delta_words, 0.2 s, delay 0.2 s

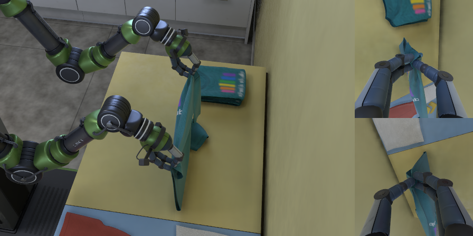R -14 987 639, 38 92 -7, -88 38 30, 0, tips 0 -6 141, 12 7 144, -12 7 144. L 47 986 1012, 37 93 -6, 85 -37 -39, 0, tips 0 6 142, 12 -8 144, -12 -8 144. Base. Camera 1994, 0 77 63, 100 0 0

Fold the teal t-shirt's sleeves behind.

R left 31 down 30 away 5 tipaway 0t500516491i500487494m500486494 L left 31 down 30 away 5 tipaway 0t500483491i500515493m500513494 B500500500
